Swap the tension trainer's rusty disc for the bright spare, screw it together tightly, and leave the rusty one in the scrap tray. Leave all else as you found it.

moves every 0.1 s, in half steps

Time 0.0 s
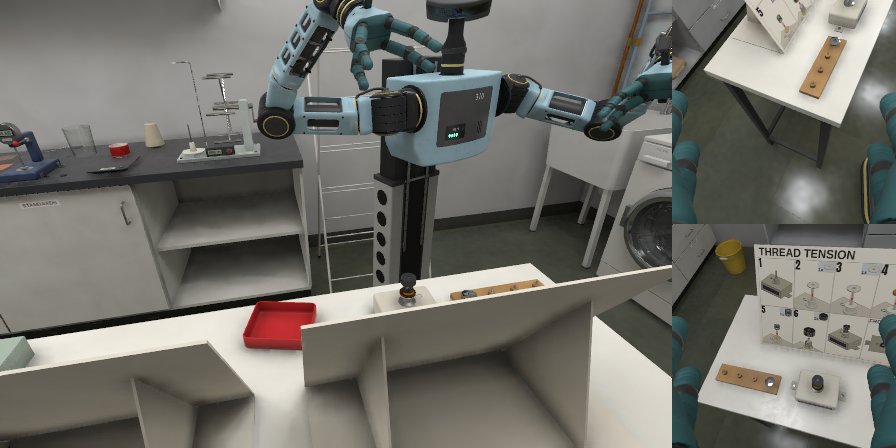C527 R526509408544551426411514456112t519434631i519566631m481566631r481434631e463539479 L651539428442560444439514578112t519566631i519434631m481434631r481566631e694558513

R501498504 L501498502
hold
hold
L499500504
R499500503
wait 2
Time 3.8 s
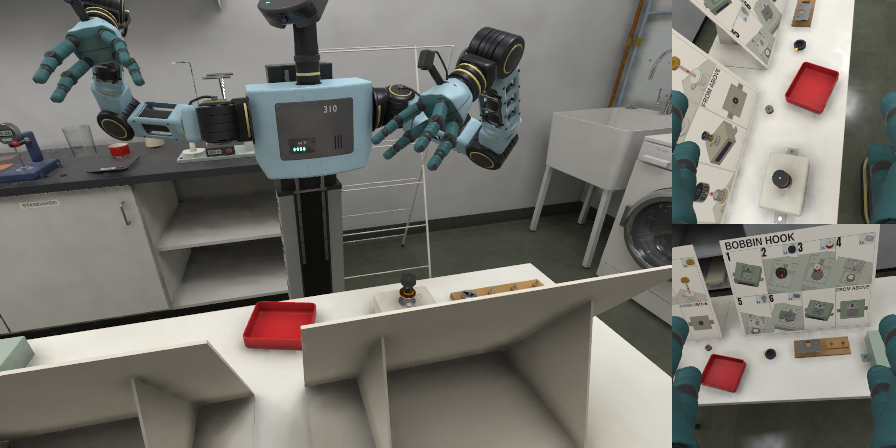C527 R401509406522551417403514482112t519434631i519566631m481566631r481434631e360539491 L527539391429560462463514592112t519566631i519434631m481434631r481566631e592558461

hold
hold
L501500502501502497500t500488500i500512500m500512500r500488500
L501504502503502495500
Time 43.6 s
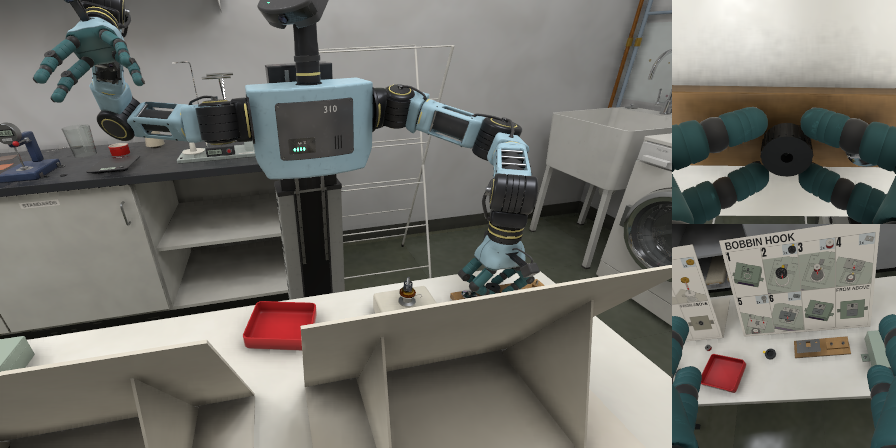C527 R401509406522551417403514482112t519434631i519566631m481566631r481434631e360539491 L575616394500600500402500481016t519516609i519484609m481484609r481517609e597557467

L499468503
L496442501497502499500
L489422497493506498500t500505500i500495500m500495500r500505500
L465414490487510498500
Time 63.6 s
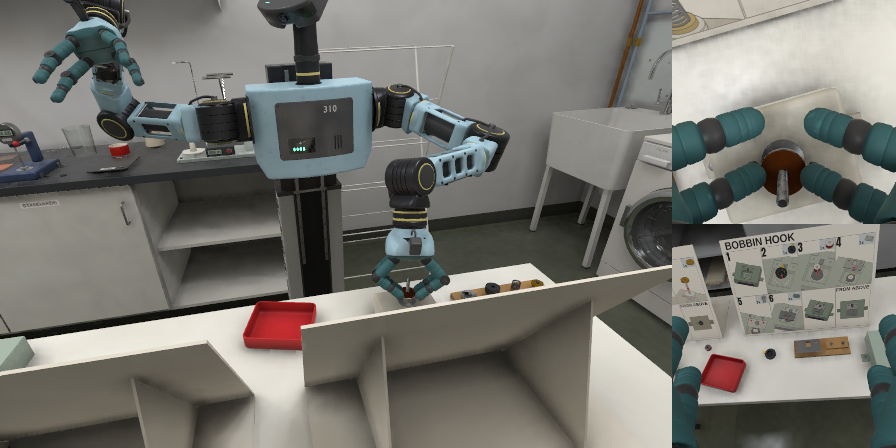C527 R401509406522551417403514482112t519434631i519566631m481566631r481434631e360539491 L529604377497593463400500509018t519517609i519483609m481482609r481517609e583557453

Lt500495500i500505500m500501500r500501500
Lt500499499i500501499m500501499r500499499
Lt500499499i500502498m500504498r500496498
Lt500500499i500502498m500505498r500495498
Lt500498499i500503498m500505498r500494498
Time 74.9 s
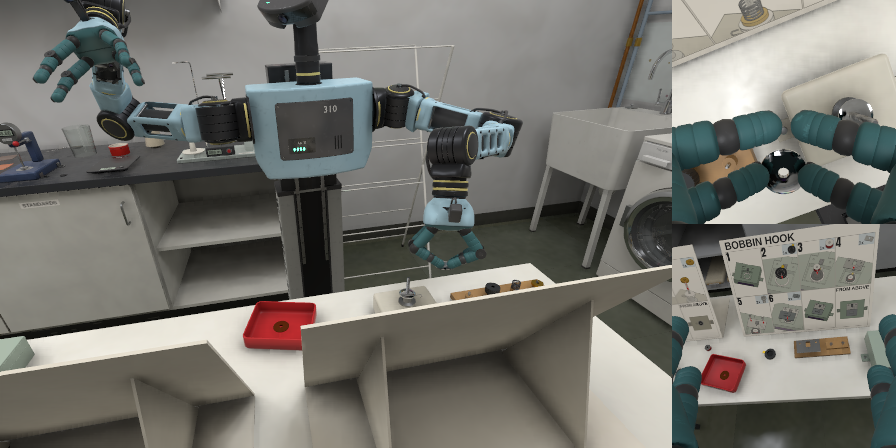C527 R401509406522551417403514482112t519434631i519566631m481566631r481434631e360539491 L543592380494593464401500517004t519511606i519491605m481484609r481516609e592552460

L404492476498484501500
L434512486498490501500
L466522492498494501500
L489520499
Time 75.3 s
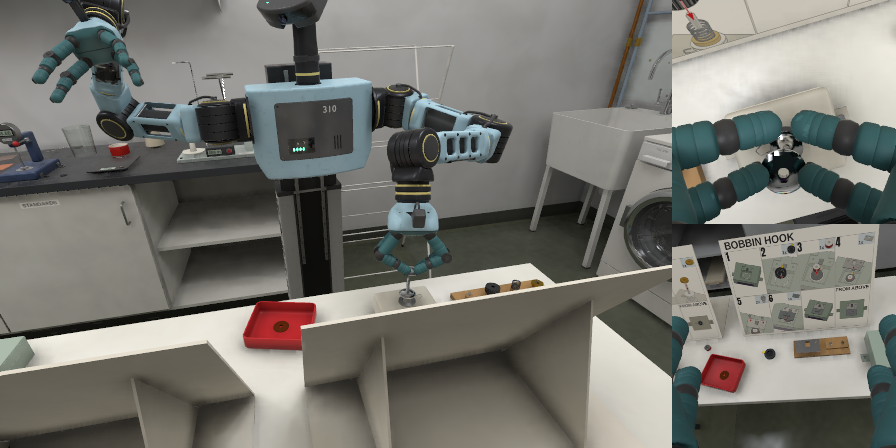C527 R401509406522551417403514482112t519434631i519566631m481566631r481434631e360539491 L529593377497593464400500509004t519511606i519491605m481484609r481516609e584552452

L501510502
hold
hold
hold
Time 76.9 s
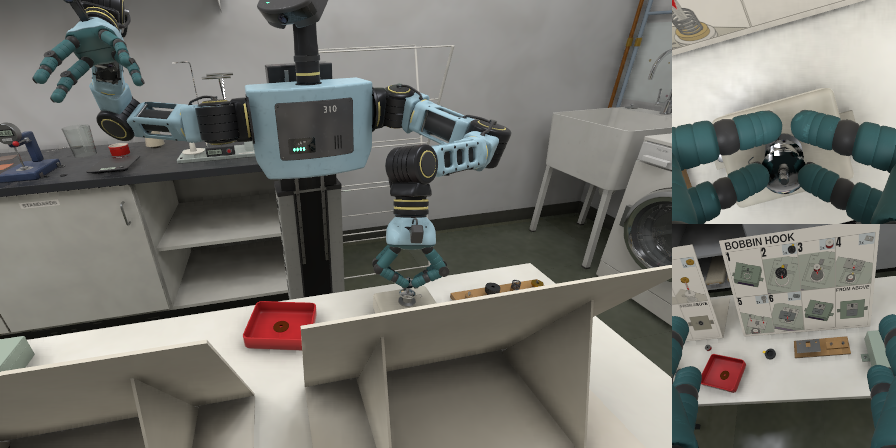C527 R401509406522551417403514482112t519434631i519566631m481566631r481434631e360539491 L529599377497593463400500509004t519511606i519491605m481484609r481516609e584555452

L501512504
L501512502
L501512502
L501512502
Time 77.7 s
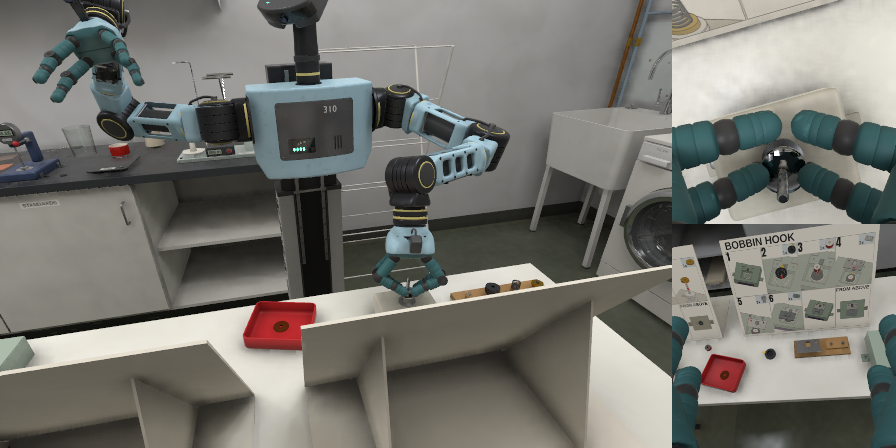C527 R401509406522551417403514482112t519434631i519566631m481566631r481434631e360539491 L529603377497593463400500509005t519512607i519491606m481484609r481516609e583557453

Lt500510502i500488503m500496500r500504500
Lt500510502i500488503m500494500r500506500
Li500491502m500494501r500506501
hold
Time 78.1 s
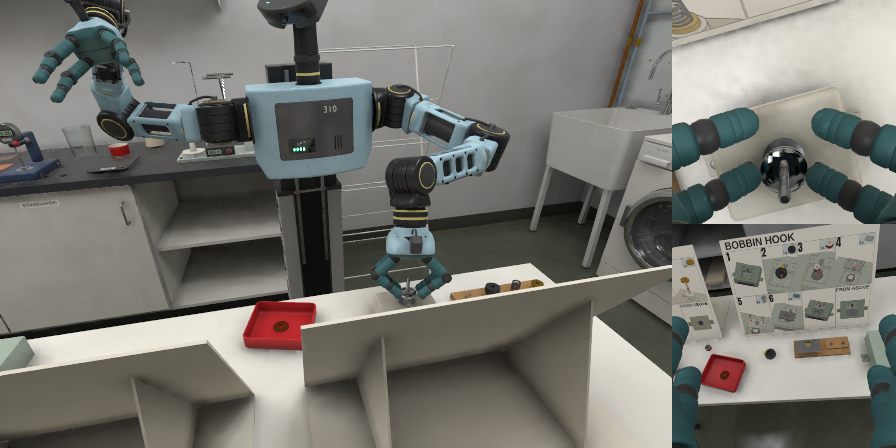C527 R401509406522551417403514482112t519434631i519566631m481566631r481434631e360539491 L529604377497593463400500509027t519522609i519479609m481478609r481521609e584557453

hold
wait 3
L501486502
L501468502
L503446503500498500500
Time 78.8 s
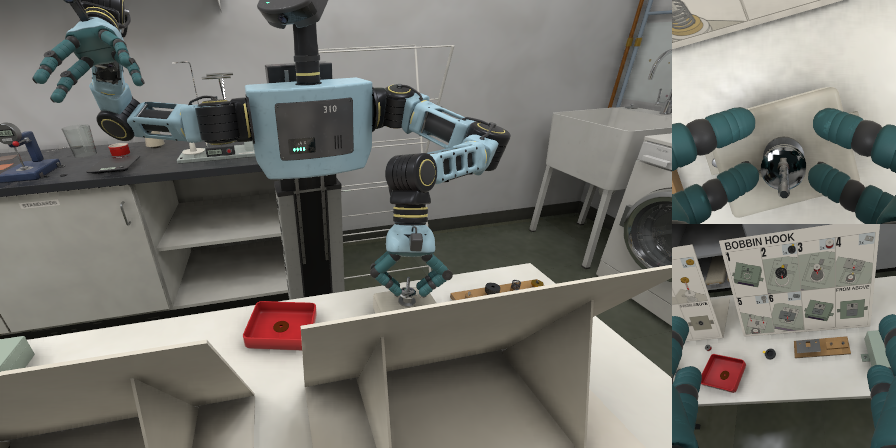C527 R401509406522551417403514482112t519434631i519566631m481566631r481434631e360539491 L529601377497593463400500509029t519522609i519478609m481477609r481522609e584556453

L512432505500494500500t500496500i500504500m500504500r500496500
L542440512500484500500t500498499i500503499m500503499r500497499
L575458518500474500500t500496500i500504500m500504500r500496500
L602480524500468500500t500499499i500502499m500502499r500498499
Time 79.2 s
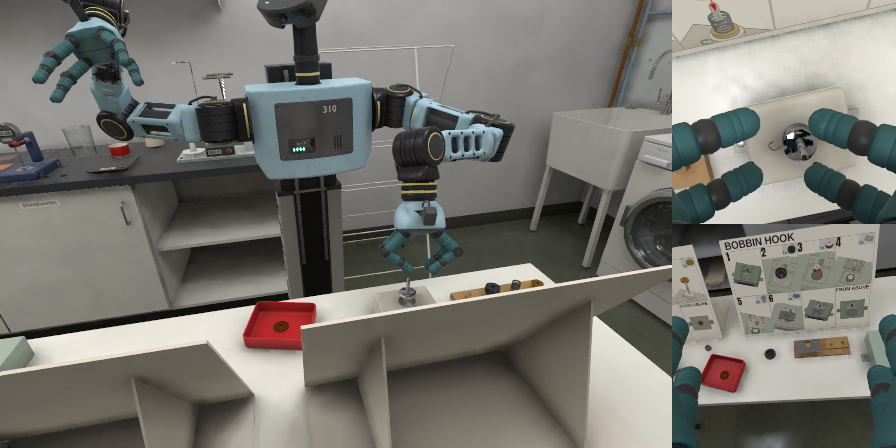C527 R401509406522551417403514482112t519434631i519566631m481566631r481434631e360539491 L536591378500593463400500500023t519520609i519480609m481480609r481519609e587552455

L616490526500464500500t500500501i500500501m500500501r500500501
L620500526500464500500t500499499i500503499m500503499r500497499
L619506529502464499500t500500501i500500501m500500501r500500501
L617512529502464499500t500498499i500503499m500503499r500497499
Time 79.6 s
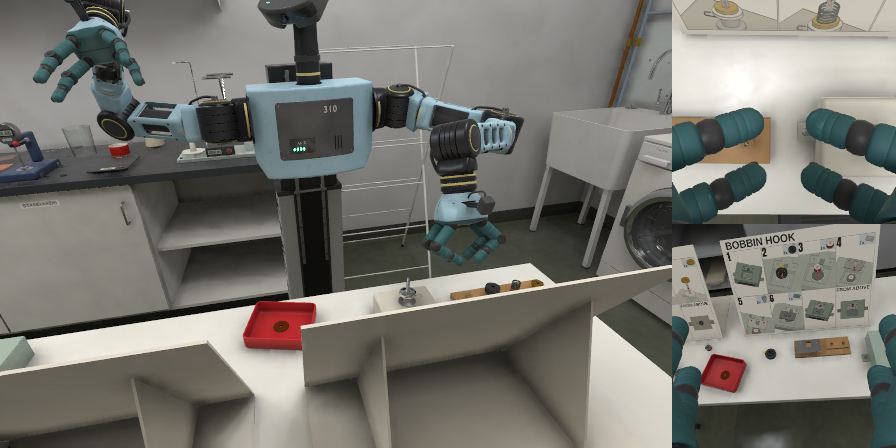C527 R401509406522551417403514482112t519434631i519566631m481566631r481434631e360539491 L557591382508593464402500479020t519518609i519482609m481482609r481518609e596551464

L617514529502464499500t500500501i500500501m500500501r500501500
L617516529500464500500
L617518529500464500500m500499500
L617520529499464498500i500499500
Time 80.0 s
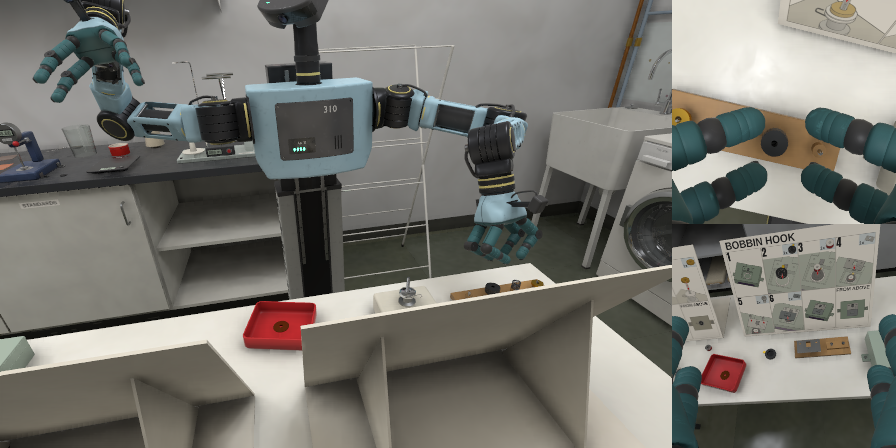C527 R401509406522551417403514482112t519434631i519566631m481566631r481434631e360539491 L575593387514593466408499460020t519518609i519483609m481482609r481518609e602551475

L614520528501464497500
L605526527502464499500
L592532525500466500500
L569544518499476498500
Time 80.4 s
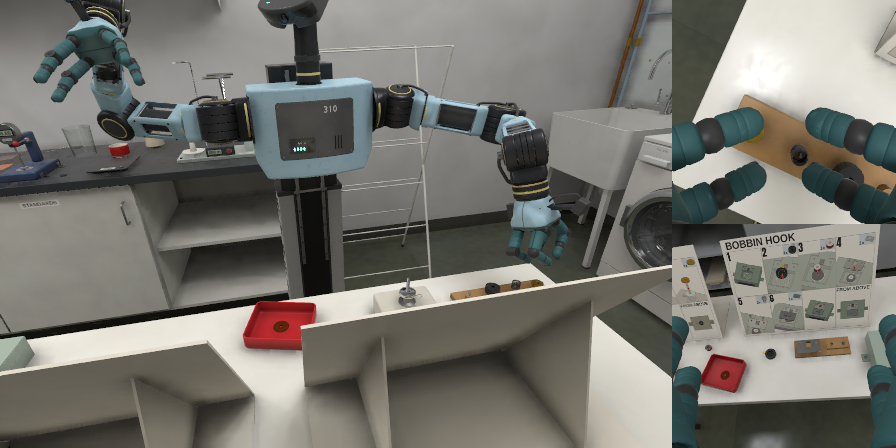C527 R401509406522551417403514482112t519434631i519566631m481566631r481434631e360539491 L596598392521593471420500440021t519518609i519482609m481482609r481518609e605551482

L546552512
L523552507
L510544505
L501526504500500500500
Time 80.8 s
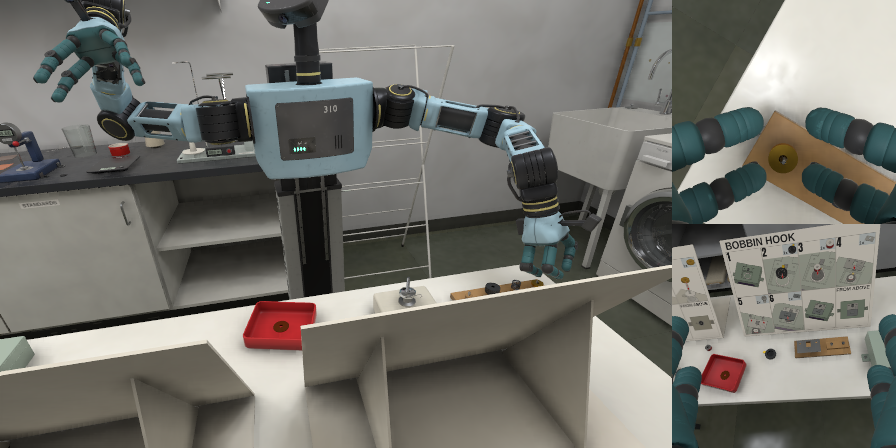C527 R401509406522551417403514482112t519434631i519566631m481566631r481434631e360539491 L604608393524593473425500434021t519518609i519482609m481482609r481518609e606553484

L499512503
hold
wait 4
L498498501
hold
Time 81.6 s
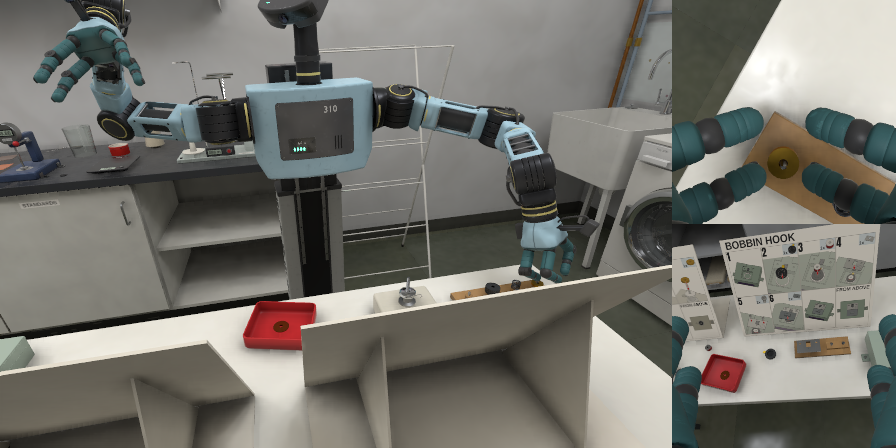C527 R401509406522551417403514482112t519434631i519566631m481566631r481434631e360539491 L604609394524593473425500434021t519518609i519482609m481482609r481518609e605554484

hold
hold
L501508502
L499518504
L499524504
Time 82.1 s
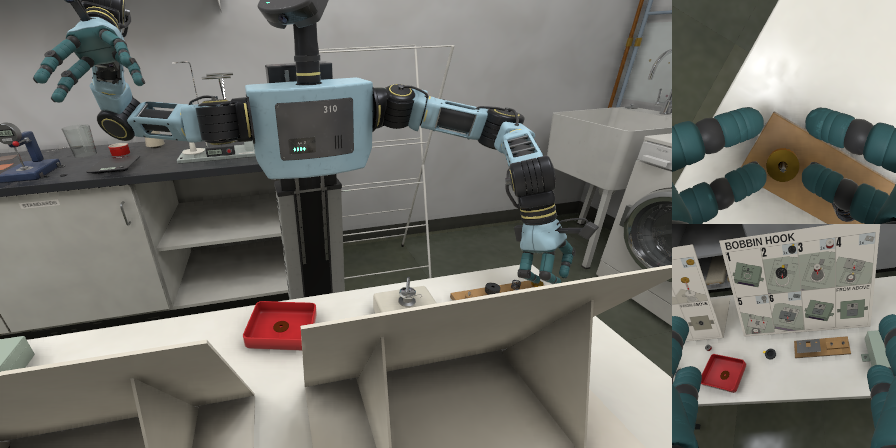C527 R401509406522551417403514482112t519434631i519566631m481566631r481434631e360539491 L604611394524593473425500434021t519518609i519482609m481482609r481518609e605554483

L501524502t500495500i500505500m500505500r500495500
hold
L502506499t500495499i500505500m500505500
Lt500495500i500505500m500505501r500495501
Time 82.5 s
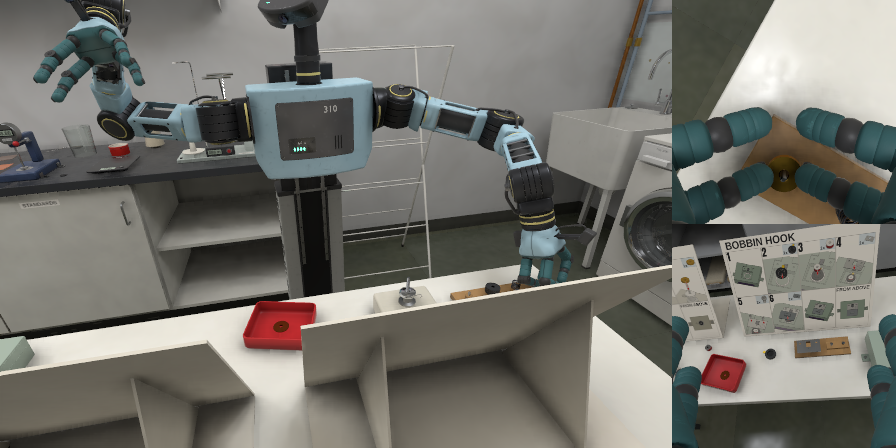C527 R401509406522551417403514482112t519434631i519566631m481566631r481434631e360539491 L604614393524593473425500434011t519513609i519487609m481486609r481514609e605555483

Lt500499500i500501500m500501500r500499500
Lt500498499i500503498m500503498r500497498
Lt500498498i500504497m500506496r500494496
Lt500497497i500505496m500507496r500494496
hold
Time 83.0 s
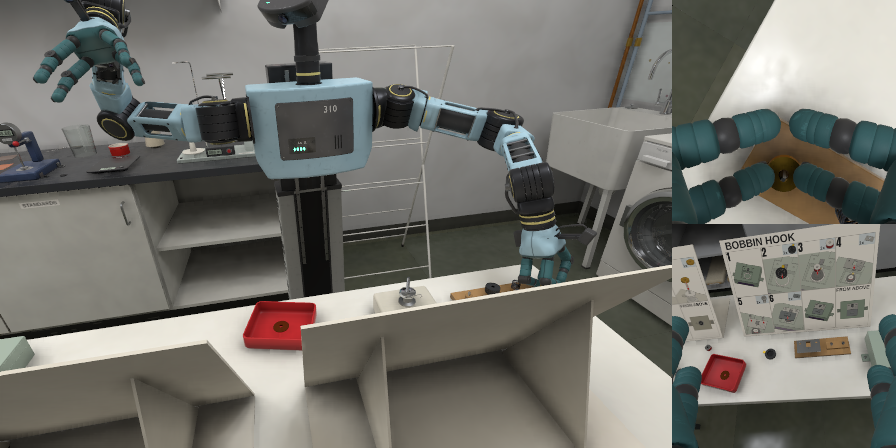C527 R401509406522551417403514482112t519434631i519566631m481566631r481434631e360539491 L604614393524593473425500434003t519510607i519491607m481487609r481514609e605555483

L501494502t500499499
L501488502i500501500
L501482502
L499480503
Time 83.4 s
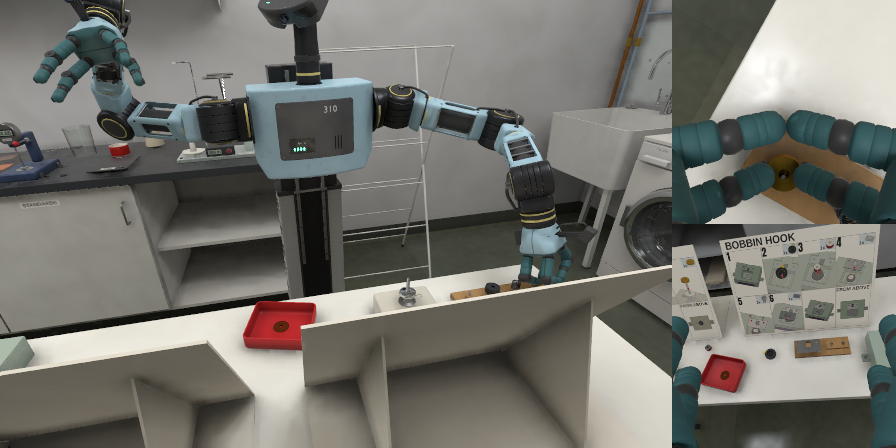C527 R401509406522551417403514482112t519434631i519566631m481566631r481434631e360539491 L604612393524593473425500434000t519509606i519493605m481487609r481514609e605555483

L499484503
hold
hold
hold
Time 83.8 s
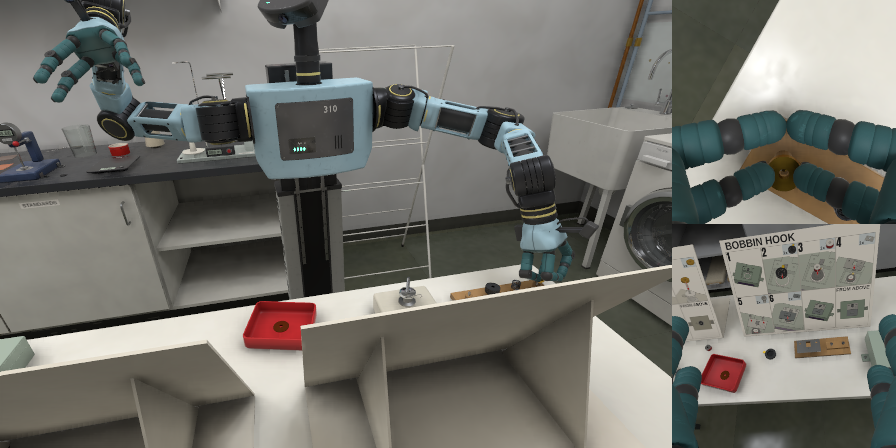C527 R401509406522551417403514482112t519434631i519566631m481566631r481434631e360539491 L604610394524593473425500434000t519509606i519493606m481487609r481514609e605554484

L500484500500502500500
L496464499500506500500
L478440497500514500500
L455426491500522500500e501476489
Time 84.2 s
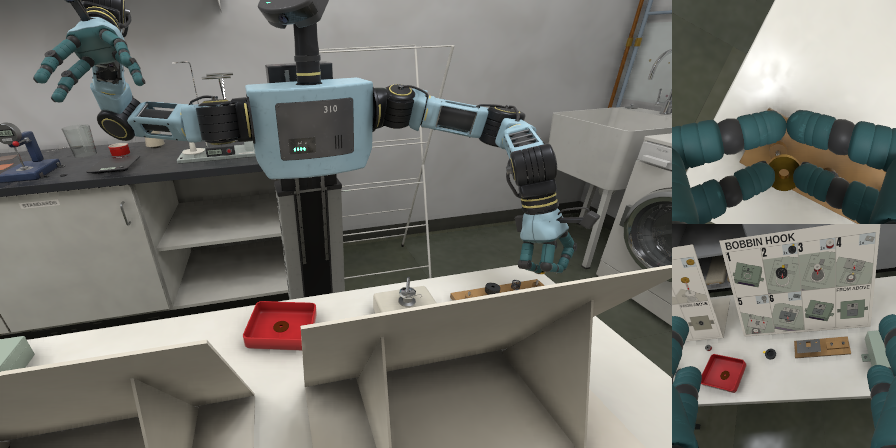C527 R402509406522551417403514482112t519434631i519566631m481566631r481434631e360539491 L601603393522593471421500438000t519509606i519493606m481487609r481514609e606553484

L424434485500530500500e494482477
L396450477500534500500e488488464
L380468474500536500500
L378474472500536500500
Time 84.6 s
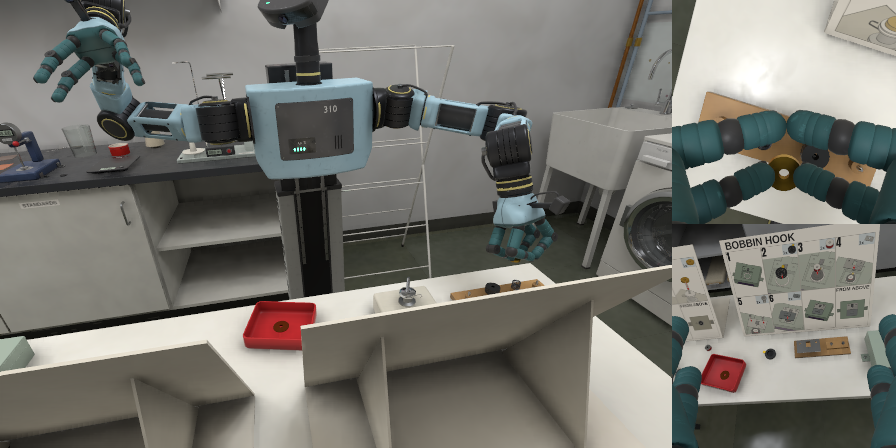C527 R401509406522551417403514482112t519434631i519566631m481566631r481434631e360539491 L583595388517593467410501456000t519509606i519493606m481487609r481514609e604550478

L376476473501538502500
L376476473501538502500
L376480473499538503500
L376484473498536501500
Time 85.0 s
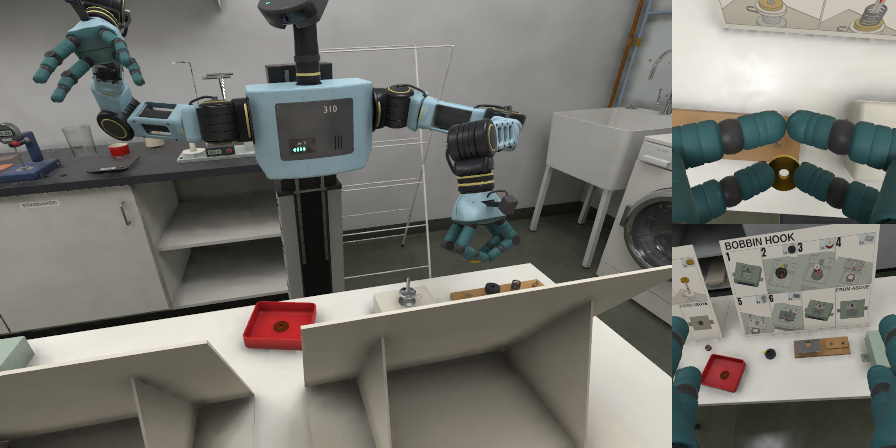C527 R401509406522551417403514482112t519434631i519566631m481566631r481434631e360539491 L560591383508593465402500478000t519509606i519493606m481487609r481514609e598551467

L374490474498536501500
L374496476500536500500
L379500478501536502500
L390504479499534503500
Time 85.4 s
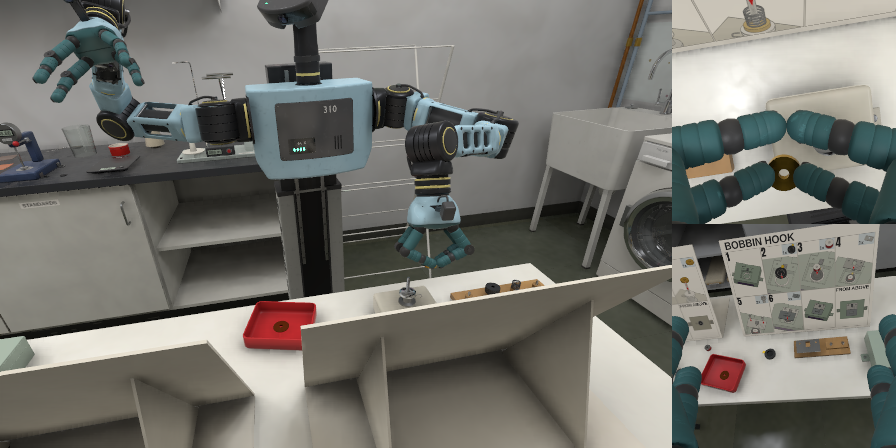C527 R401509406522551417403514482112t519434631i519566631m481566631r481434631e360539491 L538590378500593464400500501000t519509606i519493606m481487609r481514609e589551456

L422516485499524503500
L458524493498514501500
L485522501
hold
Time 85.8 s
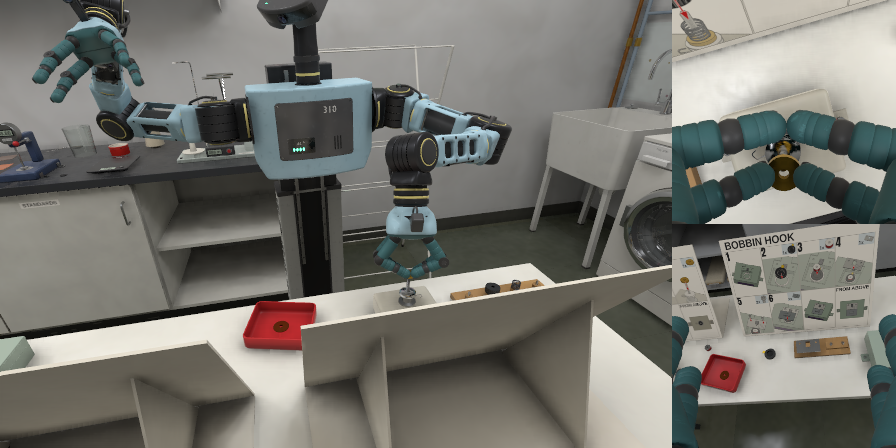C527 R401509406522551417403514482112t519434631i519566631m481566631r481434631e360539491 L529594376497593464400500509000t519509606i519493606m481487609r481514609e583553452

hold
hold
hold
hold
hold
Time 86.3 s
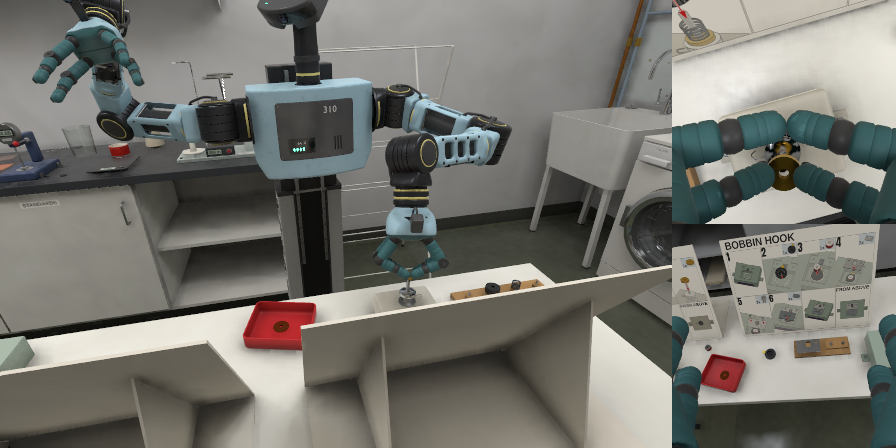C527 R401509406522551417403514482112t519434631i519566631m481566631r481434631e360539491 L529594376497593464400500509000t519509606i519493606m481487609r481514609e583553452

L505500503
hold
hold
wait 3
L501502502
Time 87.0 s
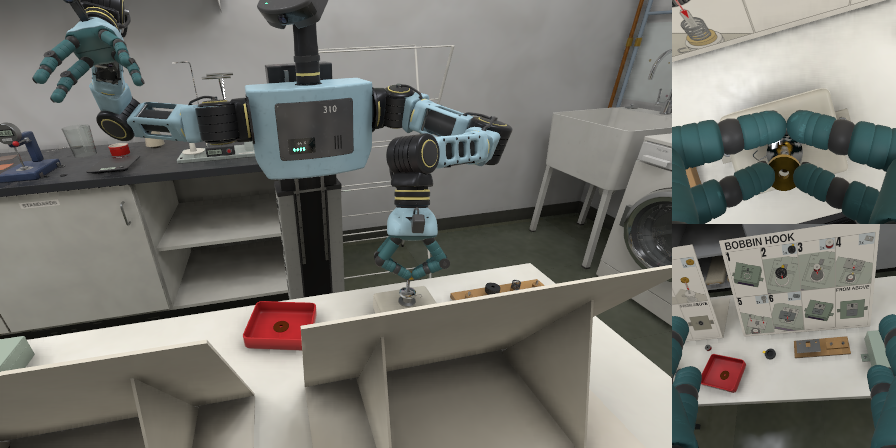C527 R401509406522551417403514482112t519434631i519566631m481566631r481434631e360539491 L530594376497593464400500509000t519509606i519493606m481487609r481514609e584553452

L501506502
L501510504
L501510504
L501510504
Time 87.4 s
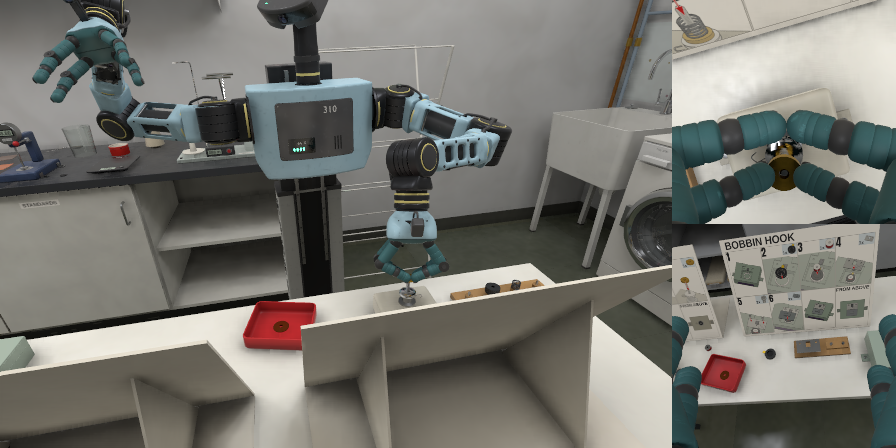C527 R401509406522551417403514482112t519434631i519566631m481566631r481434631e360539491 L530596377497593464400500509000t519509606i519493606m481487609r481514609e584554452

L501512502
L501512502
L501512502
L503512501
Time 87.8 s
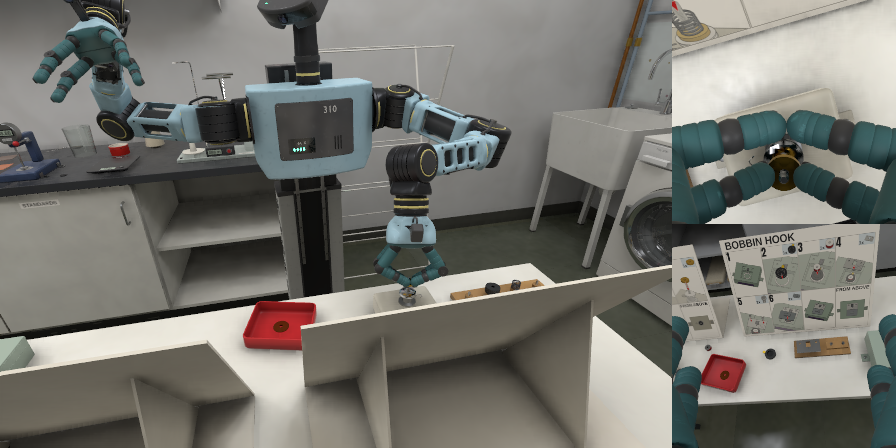C527 R401509406522551417403514482112t519434631i519566631m481566631r481434631e360539491 L529598376497593464400500509000t519509606i519493606m481487609r481514609e584554452

L503512503
L501512504
L501512504
L501512502m500506495
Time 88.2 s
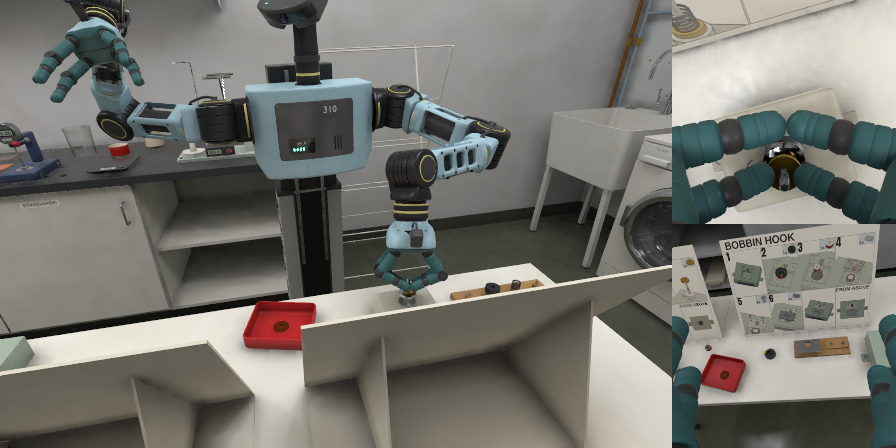C527 R401509406522551417403514482112t519434631i519566631m481566631r481434631e360539491 L530601377497593464400500509000t519509606i519493606m481487609r481514609e584555452

L501512502
L501510502
Lt500503501i500496501m500503497r500497497
Lt500508502i500490503m500497499r500503499
